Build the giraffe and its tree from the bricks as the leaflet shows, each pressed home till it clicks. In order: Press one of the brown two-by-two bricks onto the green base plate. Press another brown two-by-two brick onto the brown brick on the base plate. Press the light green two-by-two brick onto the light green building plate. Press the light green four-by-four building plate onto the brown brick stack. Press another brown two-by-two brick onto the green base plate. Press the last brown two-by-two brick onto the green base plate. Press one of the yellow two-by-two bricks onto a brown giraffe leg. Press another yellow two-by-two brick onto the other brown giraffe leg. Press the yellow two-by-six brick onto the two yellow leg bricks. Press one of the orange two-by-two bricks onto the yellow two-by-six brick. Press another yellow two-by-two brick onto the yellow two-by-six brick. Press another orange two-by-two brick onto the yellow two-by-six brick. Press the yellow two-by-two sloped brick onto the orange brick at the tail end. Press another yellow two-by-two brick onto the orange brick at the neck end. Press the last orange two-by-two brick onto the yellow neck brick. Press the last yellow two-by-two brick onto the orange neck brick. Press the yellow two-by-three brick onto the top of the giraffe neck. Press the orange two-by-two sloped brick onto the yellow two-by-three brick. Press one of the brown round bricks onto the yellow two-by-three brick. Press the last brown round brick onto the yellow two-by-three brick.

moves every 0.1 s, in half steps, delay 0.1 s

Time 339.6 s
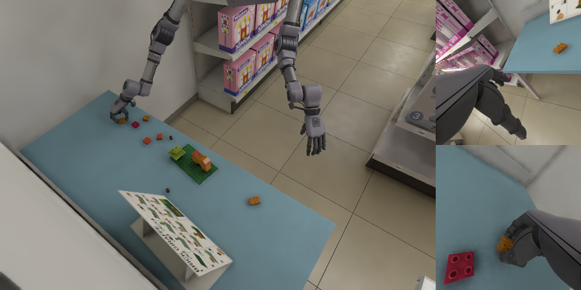C551 R356773516497600499405497468027t515526624i522567625m505568625r489540566l473538559e427677571 L592737440500600500486500599096t515512623i526395624m505394625r484394622l460398603e575682543

Rt505540482i498479493m500480491l500500497
Rt505540481i498478492m500478490r500500497
Rr500500497l500500498
Rt505539482m500479491l500500498
Rt505537483i498479493r500500497l500500498
Rt505535485i498480493m500481492l500500498
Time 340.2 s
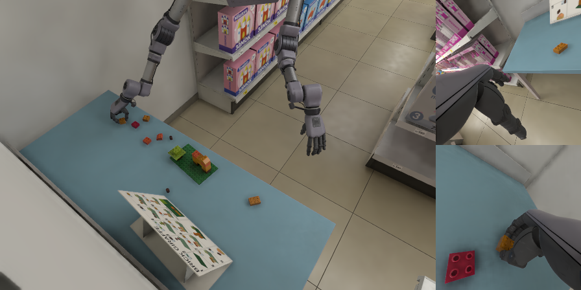C551 R356773516497600499405497468025t514527624i522567625m505567625r489540561l473538555e427677571 L592737440500600500486500599096t515512623i526395624m505394625r484394622l460398603e575682543

Rt504532487i498482494m500482493r500501497l500501498
Rt504531488i499482495m500483494l500501498
Rt504530489i499483495r500501498l500501498
R500498500t504528490m500484494r500501499
R498482500t503527490i499485495m500485494r500501499l500501499
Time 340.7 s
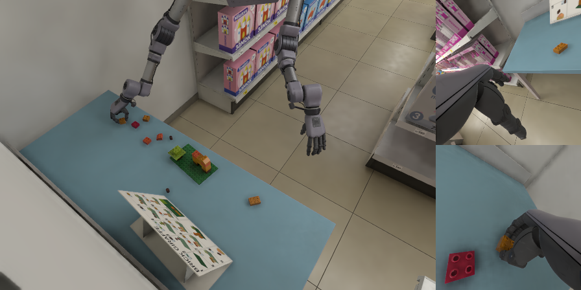C551 R356773516497600499405497468026t515527624i522567625m505567625r488541557l473539552e427677571 L592737440500600500486500599096t515512623i526395624m505394625r484394622l460398603e575682543

R500464500t503526491i499486496m500486495r500501499l500501499
R507456495t503525492r500501499
R521460487500498500500t503526491l500501499
R541474473500496500500
R559482460500492500500
